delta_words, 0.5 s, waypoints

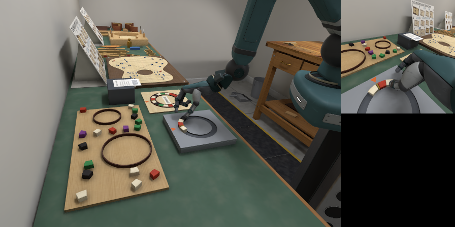R 63 369 637, -38 83 -42, -75 -1 66, 17, tips 14 24 124, 15 69 125, 6 44 74. Base. Camera 429, 3 51 86, 100 -6 0

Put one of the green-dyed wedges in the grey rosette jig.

R left 160 up 13 near 89 tipaway 2 ccw 11 tipright 1 close 1t501500500i500500500m500500500 B500500500
